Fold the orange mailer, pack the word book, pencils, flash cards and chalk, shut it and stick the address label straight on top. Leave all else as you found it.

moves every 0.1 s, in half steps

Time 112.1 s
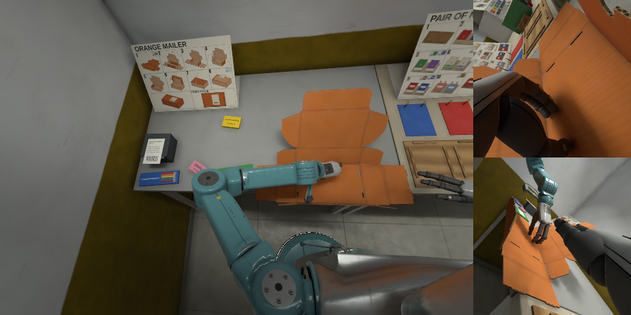C566 R634690290454586522422449536029t556604574i527643596m504653602e681654204 L554702314500597525402505479041t512479623i520424625m504421625e461639286

hold
R500504503
R499506504
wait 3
Rt504498500i500500501
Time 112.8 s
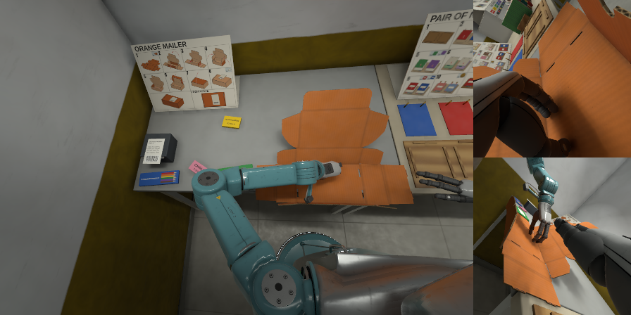C566 R634691290455586522422450536029t556604574i527643596m504653602e681654204 L554702314500597525402505479041t512479623i520424625m504421625e461639286

Rt524479509i498497504m500497503
Rt529447526i496492508m500494504
Rt509415538i495490508m500483506
Rt465398532i496490506m500482503
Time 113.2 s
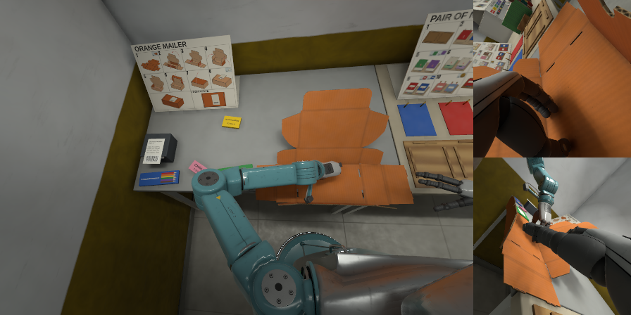C566 R634691290455586522422450536056t582572591i524638602m504648606e681654204 L554702314500597525402505479041t512479623i520424625m504421625e461639286

Rt435410510i498494503m500489501
Rt444444494m500494499
Rt468472488
Rt492489492
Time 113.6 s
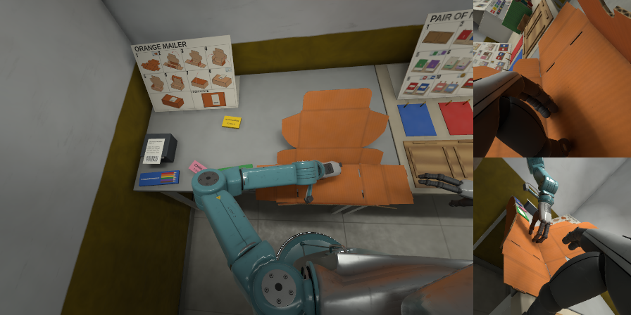C566 R634691290455586522422450536096t519467611i521630607m504631608e681654204 L554702314500597525402505479041t512479623i520424625m504421625e461639286

Rt496496495
Rt496499498
Rt497500499e491510498
Re473532495
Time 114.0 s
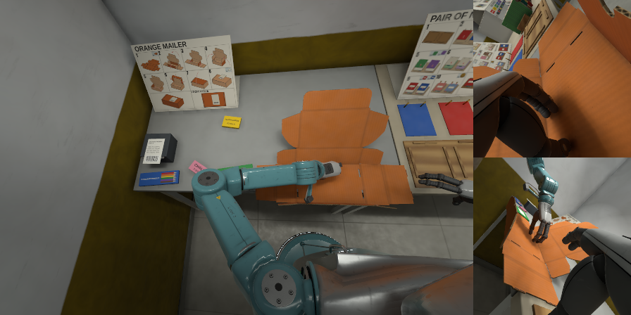C566 R634691290455586522422450536096t515464606i521630607m504630608e681655204 L554702314500597525402505479041t512479623i520424625m504421625e461639286

Re456550496
Re448556500
Re446554504
Re442552508
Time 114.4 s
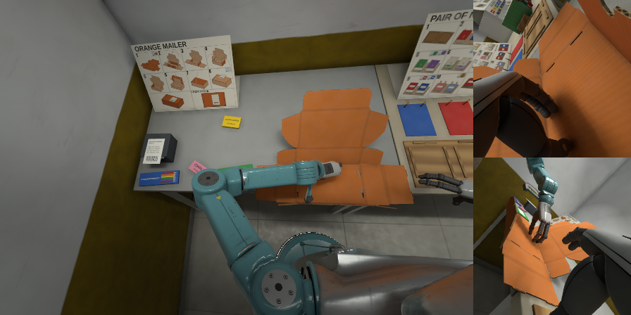C566 R634691290454586522422449536096t515464606i521630607m504630608e670666204 L554702314500597525402505479041t512479623i520425625m504421625e461639286

Re448544511
hold
hold
hold
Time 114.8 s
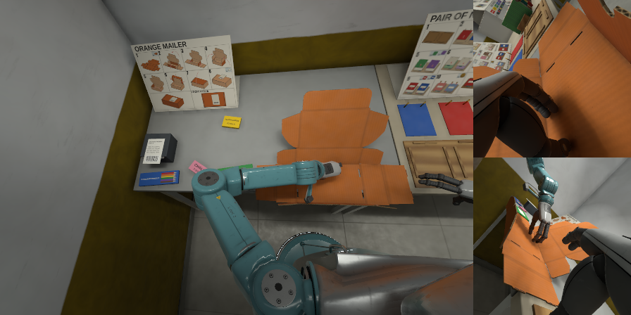C566 R634691290455586522422450536096t515464606i521630607m504630608e664671206 L554702314500597525402505479041t512479623i520425625m504421625e461639286

R494500513488508508500t500505505i500495505m500495505
R486500525477516517500t500511509i500489509m500490509
R482502530473520522500t500511509i500488510m500489510
R482502530473520522500t500509507i500487509m500488509
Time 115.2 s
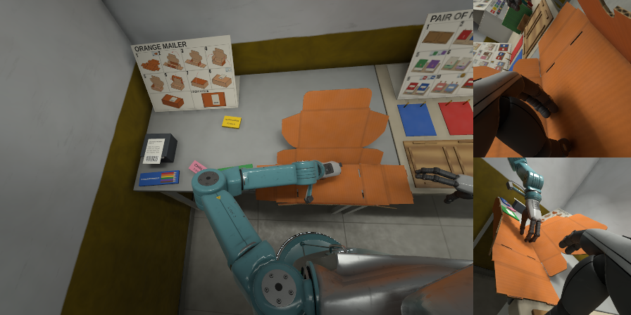C566 R631691294448584515431448550096t515472613i521621615m504622616e663673208 L554702314500597525402505479041t512479623i520424625m504421625e461639286

R484502528472520520500t500506504i500487508m500487508
R485502529473520522500t500505503i500487508m500487507
R485502529473520522500t500504502i500488505m500487504
R484502528475520520500t500504503i500489503m500488502
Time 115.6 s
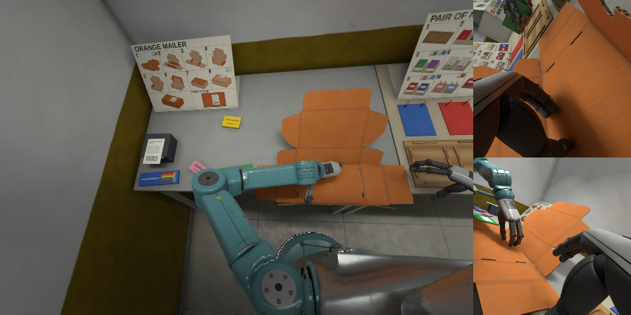C566 R627691299436577507448450569096t515480619i521605624m505606625e661674212 L554702314500597525402505479041t512479623i520424625m504421625e461639286

R484504528473520519500t500507504i500492502m500489501
R484504528473520522500t500508504i500493501m500488500
R485502529473520522500t500511504i500494500m500495500
R485504529475520520500t500513503m500495500
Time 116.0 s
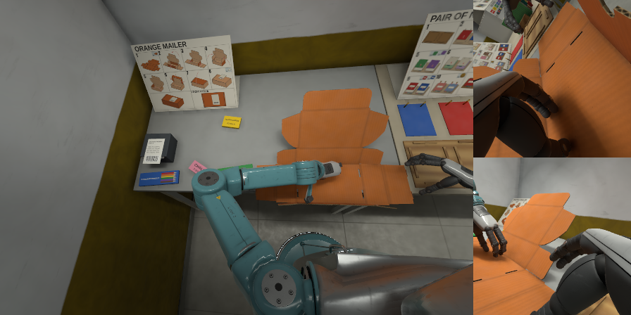C566 R624691304427568503464457583093t515487623i521596626m505593625e659676214 L554702314500597525402505479041t512479623i520424625m504421625e461639286

R486506538473520519500t500511501i500496500
R488510548472520520500t500511500i500497500
R490516563473520522500t500506501i500493501m500497500
R493522576475520520500t500499500i500499500m499500500
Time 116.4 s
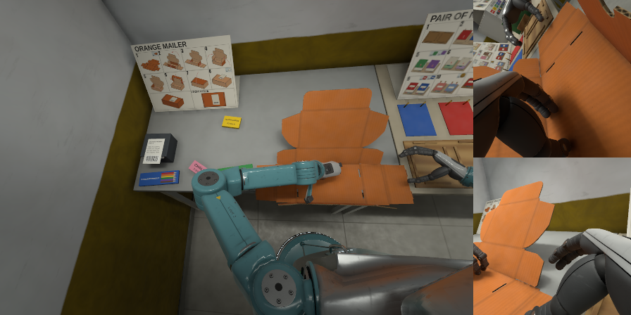C566 R621692314417555502484473595073t515502625i521590626m505590626e656678221 L554702314500597525402505479041t512479623i520424625m504421625e461639286

R495526588475520520500t500501500i500499500m500499500
R494526595475520520500t501515500i500492500m500495500
R486528596474520517500t500498500i500501500m500501500
R471530589477518514500t500497500i500502500m500502500
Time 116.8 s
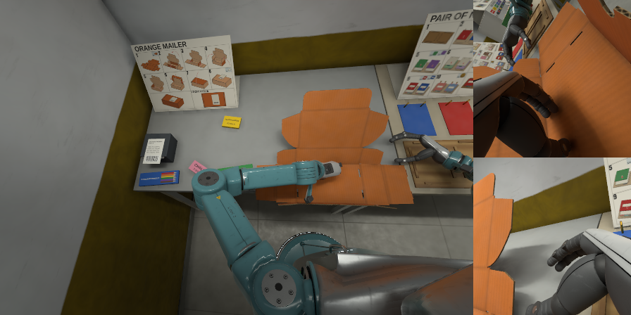C566 R619697333410542505501491600062t515509626i521584626m504587626e652679237 L554702314500597525402505479041t512479623i520424625m504421625e461639286

R440524557487510509500t500495499i500506500
R416516517t500497499i500501500m500500499
R432500478t500500499m500499500
R461486453498502499500t500501500
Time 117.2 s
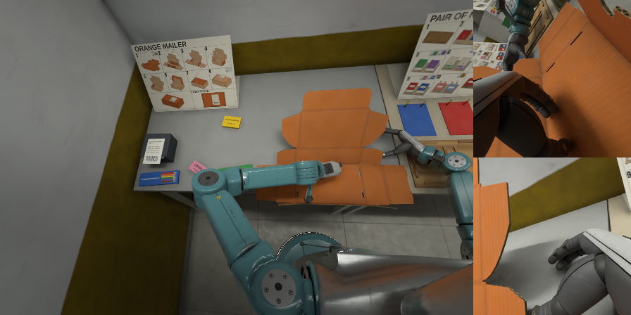C566 R606700340408538506505497600072t515502625i521589626m504589625e645681240 L554702314500597525402505479041t512479623i520424625m504421625e461639286

R472478447492502501500t501515500i500492500m500495500e499512443
R465480451484500500500t501522499i500486499m500491499e497508455
R454484465477500502500t502531496i499480498m500487498
R445490479473500503500t503529493i499479496m500486498
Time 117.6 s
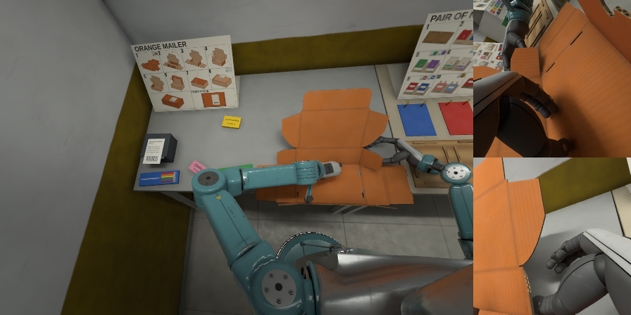C566 R598696328408539503506507600038t514525624i521575625m504580624e644683231 L554702314500597525402505479041t512479623i520425625m504421625e461639286

R443496490480500504500t501485501i500506500m500501501
R449498495t501476504i501509502m500502502
R460502494500498500500t500469504
R475504492506500500500t500493500i500498500m500497500
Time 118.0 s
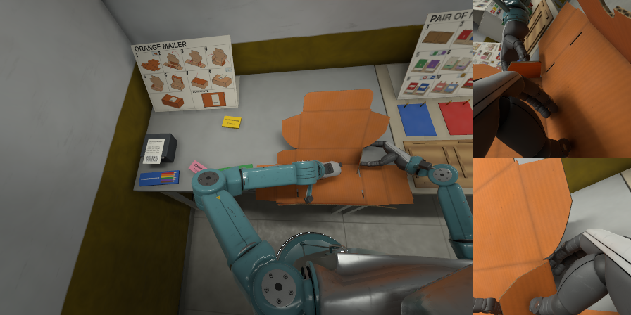C566 R587695326407538500506515599049t515513625i521577626m504578625e640684231 L554702314500597525402505479041t512479623i520424625m504421625e461639286

R482506490510500498500t500507499i500497499m500499499
R485506490513500498500t501520498i500492499m500497499
R487508491514500499500t502529494i500486497m500494498
R487506491514500499500t503537488i499478494m500490497
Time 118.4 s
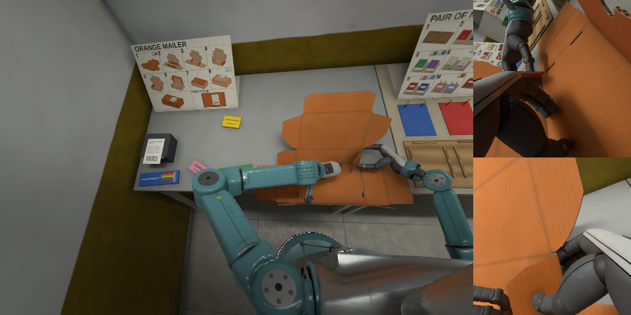C566 R584696324408539503506506600030t516527623i521571625m504574624e638684227 L554702314500597525402505479041t512479623i520425625m504421625e461639286

R485508493517500499500t503528490i499479494m500491498
R485508495517500499500t501518493i499480493m500490498e502500486
R487510497514500499500t500510497i500482494m500492499e505500491
R486510498513498498500t500510497i500481493m500493499
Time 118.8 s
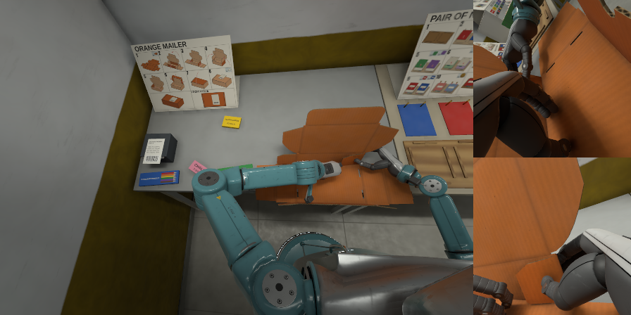C566 R583696323408539509507494600001t517546618i520562623m504562621e638684224 L554702314499597525402505479042t512480623i520425625m504421625e461639286

R483512501510496498500t500512496i500479493m500495500
R480512504507496498500t500514495i499478492m500496500
R483512504503498500500t499515494i499477491m500495499
R487512500t501519490i500480492
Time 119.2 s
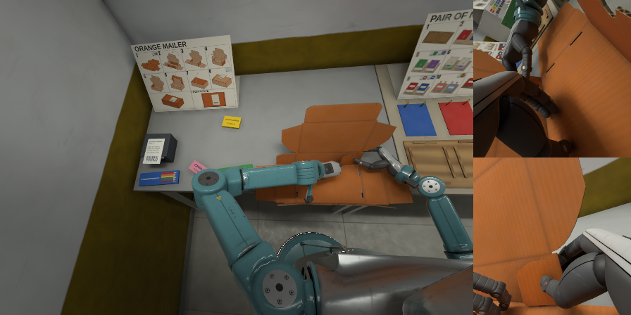C566 R582696324408539511507488599000t518546619i517561624m504558622e638685224 L554702314499597525402504479042t512481623i520426624m504421625e461639286

Rt501520490i502478491m500495498
R490510496
hold
Rt500517491i504476491
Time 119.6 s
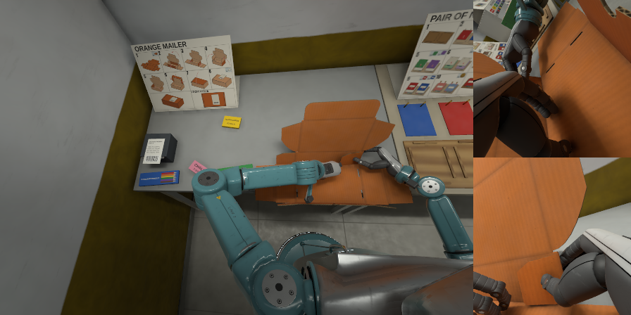C566 R582697324408538511507487599000t519548619i515562624m504558622e638685224 L554702314499597525402504479042t512481623i520426625m504421625e461639286

hold
R491510498t500513494i504480493m501496499
R493508496496498499500t500504498i502494498m500498499
R497506495493498499500t499500500i500500499m500500499
R498506493492498501500t500499500i499501499m500501499
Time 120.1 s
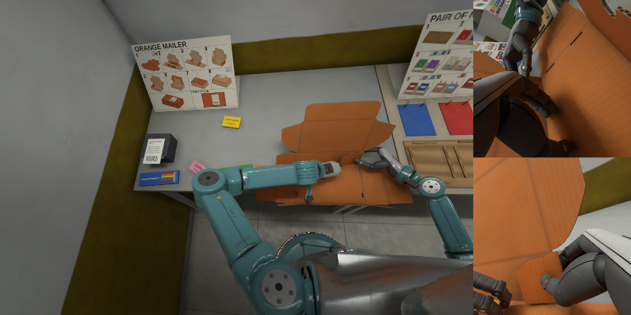C566 R583697323408539510506490599000t519548618i516565625m503561623e638685224 L554702314499597525402504479042t512481623i520426625m504421625e461639286

R502504494492498501500i499499499m500499499
R510502495490498499500t500498500i499499500m500499500
R515500497487500500500t499495501i499502500m500502500
R513500500t497484503i501506500m500506500
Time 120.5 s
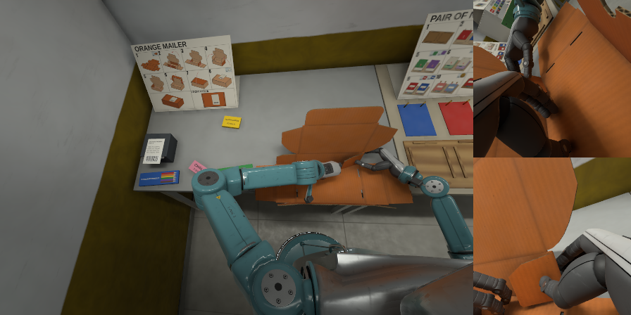C566 R584697322408539507506497600007t519544620i515567625m503564624e640684224 L554702314499597525402504479042t512481623i520426625m504421625e461639286

Rt496479504i503507500m501508501
Rt496477505i504503501m501507502
Rt497482503m501502502
Rt499498501i504500500m500501500
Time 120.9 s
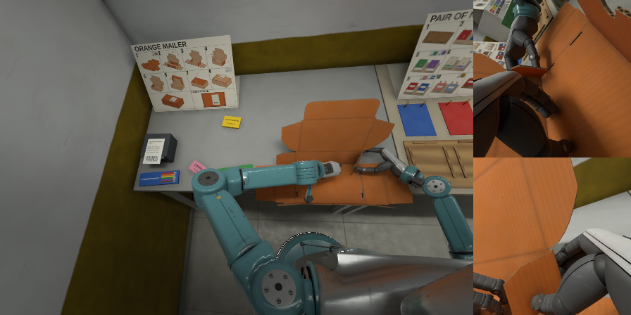C566 R585697322408539507506497600037t515520624i519573626m504571625e641684224 L554702314499597525402504479042t512481623i520426625m504421625e461639286

Rt501513498i502496499m500498499
Rt502518497i501494498m500497499
R500500503t501516497i500491498m500497499
Rt500507499
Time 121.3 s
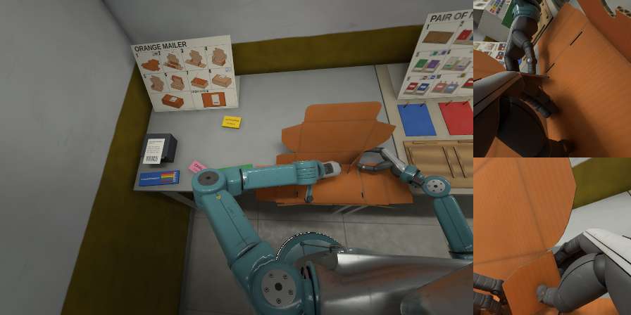C566 R585697322408539507506497600019t516535622i521569624m504568624e641684224 L554702314499597525402504479042t512481623i520426625m504421625e461639286

Rt500502500i500493499m500498500
Rt500499501i500498500
Rt500498501m500500501
Rt500498501i500500501
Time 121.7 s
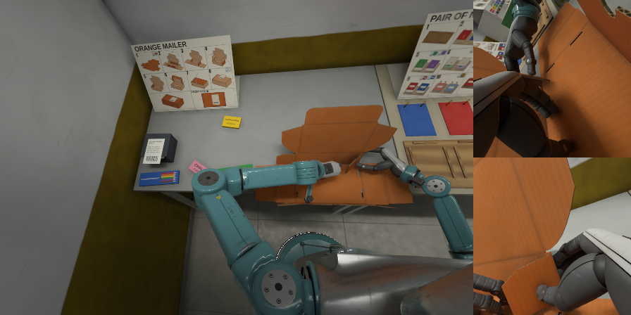C566 R585696322408539507506497600019t515534623i521568625m504567625e641684224 L554702314499597525402504479042t512481623i520426625m504421625e461639286

R504500501497500500500t500499500i500499500
R511498499492500501500t500501499i500499499m500500499
R518496500489500501500i500499499
R523496504489500501500t500500499i500500499m500501500
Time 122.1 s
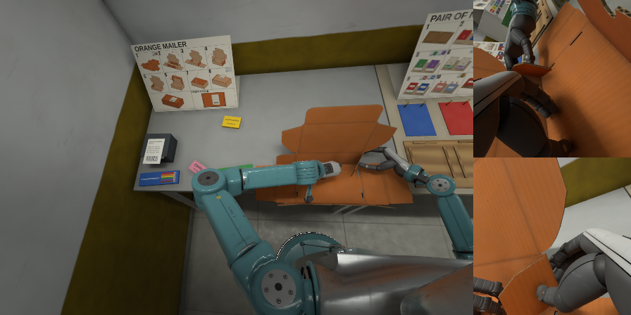C566 R587696322408539505506503600019t515534623i521570625m504567624e642684224 L554702314499597525402504479042t512481623i520426625m504421625e461639286

R526498507487500502500i500499500
R529498509486500501500t500498500i500501500m500502500
R547498504489500501500t500496501i500504500m500504500
R575494493t500492501m500503500
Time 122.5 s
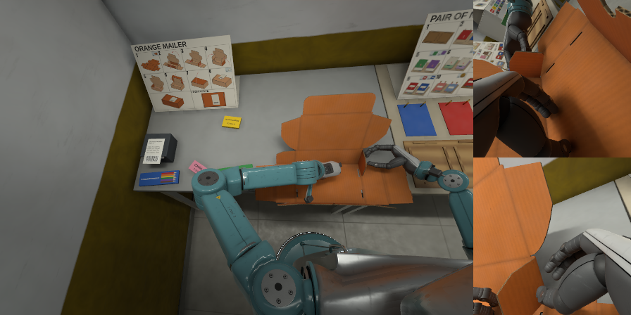C566 R594695322408538502506511599023t515533622i521571625m504570624e647682226 L554702314499597525402504479042t512481623i520426625m504421625e461639286

R583496471500498497500t500491502i500502501m500502501
R570496444505498494500t500492501m500501501
R550500421508500491500t500494501m500501501
R537500408509500487500
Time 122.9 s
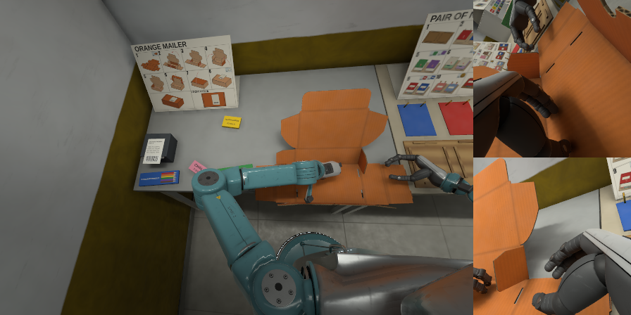C566 R610694309410543503507507600035t515522624i521573626m504572625e656678214 L554702314499597525402504479042t512481623i520426625m504421625e461639286

R526502403509498487500e510470397
R517504401508498488500e497466397
R508506399508498488500e490460396
R501508398508498488500e483454398
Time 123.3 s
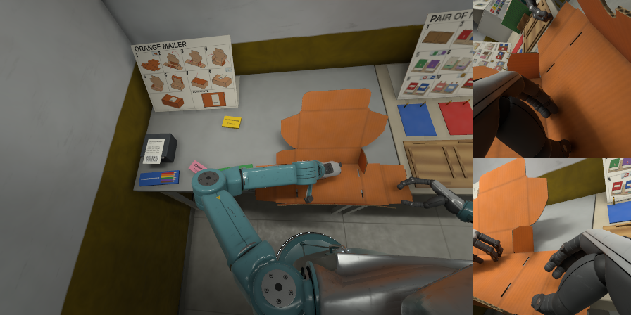C566 R613695287415552505506500600036t515521624i521573626m504572625e656670192 L554702314499597525402504479042t512481623i520426625m504421625e461639286

R493510401508498488500e472452401
R486512403506498490500e461448408
R465514427505498491500
R434514467
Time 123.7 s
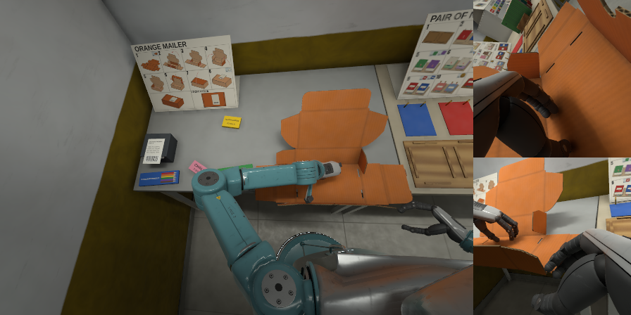C566 R608698269419558508505494600036t515521624i521573626m504572625e648660172 L554702314499597525402504479042t512481623i520426625m504421625e461639286

R431510512t500498500i500501500m500502500
R459500547
R480494562t500496500i500504500m500504500
R480492562
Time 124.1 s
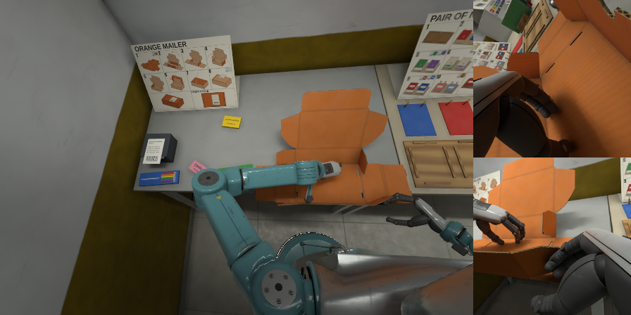C566 R599697278419558507505495600041t515519624i521574626m504575625e644667178 L554702314499597525402504479042t512481623i520426625m504421625e461639286

R467492553t500496500i500505500m500505500
R453494542t500497500i500505500
R444494528t500499500i501503500m500500499
R437496514502500501500m500499500e471516515
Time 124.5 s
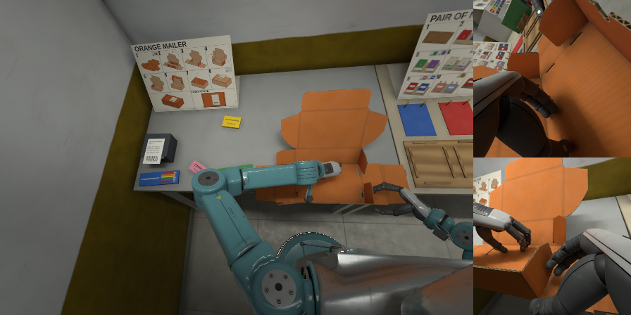C566 R591696285419558507505495600047t515516624i521577625m504578625e638675187 L554702314499597525402504479042t512481623i520426625m504421625e461639286

R445498505t500505500i500496500m500495500e483508507
R462502501500500500500t501510499i500494499m500498500e490504505
R476502500t501519497i500488498m500495499e497502503
R483504498t501518496i500489498m500495499e504500501
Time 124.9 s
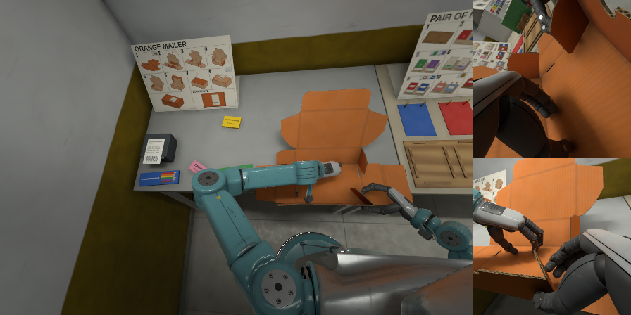C566 R582696286418557507505494600029t515528623i521570624m504573625e636676188 L554702314499597525402504479042t512481623i520426625m504421625e461639286

R486504498t501512498m500495499e506500500
R486504498503498500500t501509498i500492499m500495499e498500499
R487504500t502508498i500493499m500495499e497498497
R490504499504500498500t501509498i500493499m500495500e498498496
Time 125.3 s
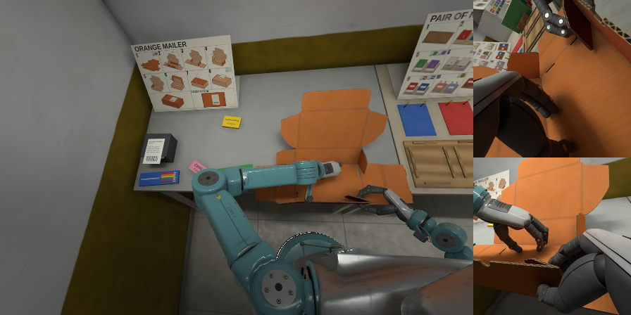C566 R579697285419558508504493600014t516536622i521561623m504567624e636676188 L554702314499597525402504479042t512481623i520426625m504421625e461639286

R493504499506500500500t501510498i500494499m500495500e502496494
R494504498507498501500t501510497i500494498m500495499e505496494
R496504499506498500500t501510497i499493498m500495499
R498504499t502511497i499492498m500496499
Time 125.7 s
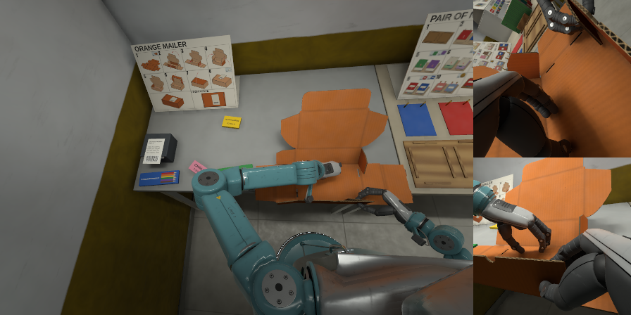C566 R578697284419558510503488599005t516540621i521559623m504561623e637675186 L554702314499597525402504479042t512481623i520426625m504421625e461639286

R502502501t502511496i499491497m500497499
R503502503t502513495i500488496m500496499
R503504503t502514495i500487496
Rt502515494i500486495m500496499
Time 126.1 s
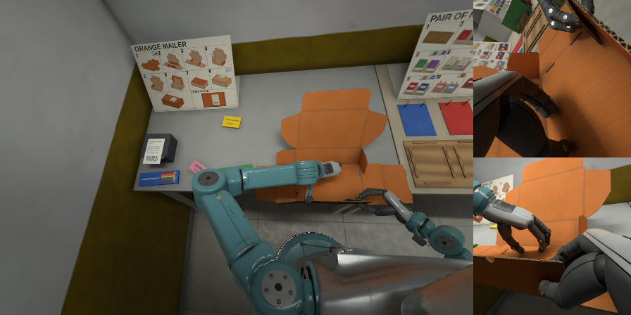C566 R579697284419557510503488599002t516541622i521559624m504558622e637675186 L554702314499597525402504479042t512481623i520426625m504421625e461639286

Rt502517493i499485494
Rt501518492m501496499
R503502503t500509497i499492498m500498500
R506502505494500500500t500499500i501500500m500501500
R508500507492502501500i501501500
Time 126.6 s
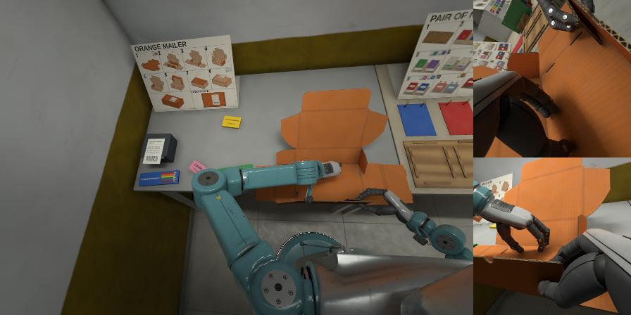C566 R579697284419557508503490599004t517539623i521559624m504558623e638675187 L554702314499597525402504479042t512481623i520426625m504421625e461639286

R510498506t500499500i500502500m500502500
R512498508496502499500t500502499i500499500m500500499
R516498509497500500500t500502499i500499500m500501500
R519498509497500500500t499497499i500504499m500505500
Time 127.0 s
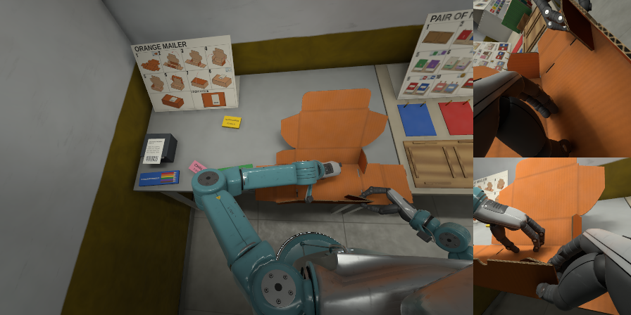C566 R582696285419558508504493600009t517536623i521561625m504559622e638675188 L554702314499597525402504479042t512481623i520426625m504421625e461639286

R520498507t499487500i500513500m500513502
R528498508t499492500i500509500m500507502
R540498508502500501500t499486501i500512501m500510502
R539498507t499489501i500508500m500508501
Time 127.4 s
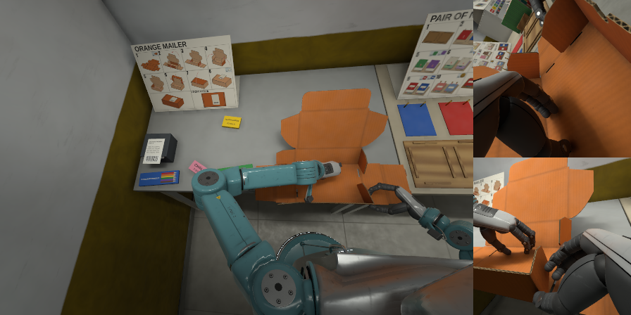C566 R589696286419557508504493600035t515522623i521574625m504571625e644674189 L554702314499597525402504479042t512481623i520426625m504421625e461639286

R523500504i500505501
Rt500497500i500501500
Rt500499500m500502500
hold
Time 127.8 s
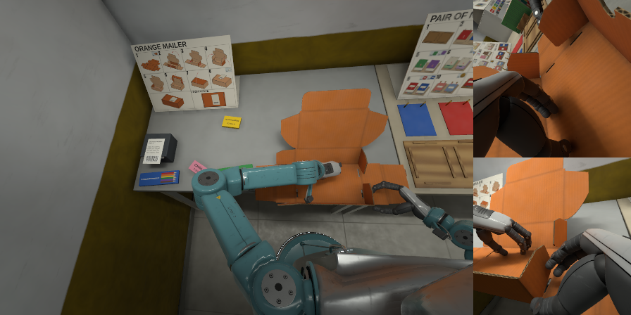C566 R591696286418557508504493600045t515517624i521577625m504576625e647673189 L554702314499597525402504479042t512481623i520426625m504421625e461639286

hold
hold
hold
Le497532482
Le498556466
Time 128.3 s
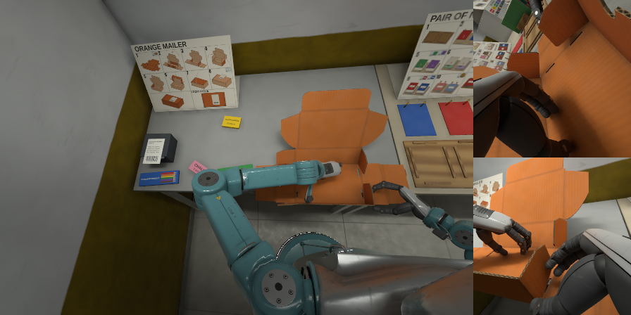C566 R591696286418557508504493600045t515516624i521577625m504577625e647673189 L554702314499597525402504479042t512481623i520426625m504421625e461641285

Le501568456
Le506568453
Le511568451
Le515568449
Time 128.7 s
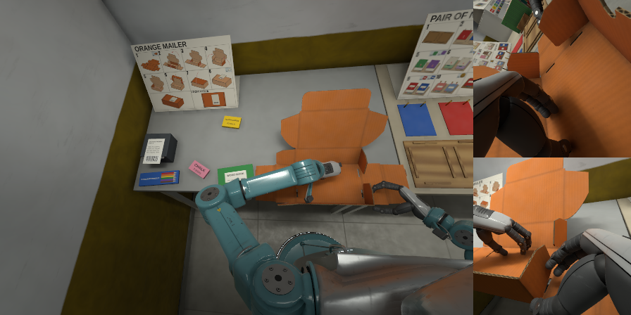C566 R591696286418557508504493600045t515516624i521577625m504577625e647673189 L554702314499597525402504479042t512481623i520426625m504421625e462653277

L496526499e520566446
Le526566446
Le531564442
Le538562441
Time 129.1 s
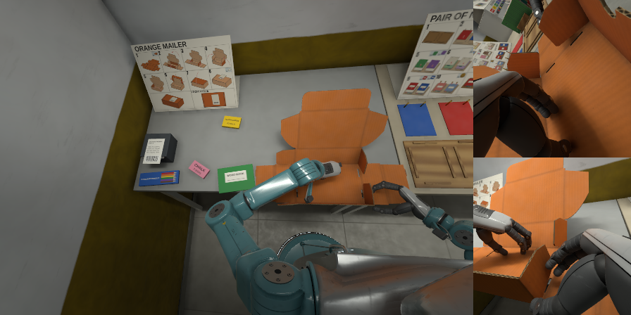C566 R590696286418557508504493600045t515516624i521577625m504577625e647673189 L554702314499597525402505479042t512481623i520426625m504421625e467666267

Le546560437
Le554558438
L497526497e561552439
Le554540446
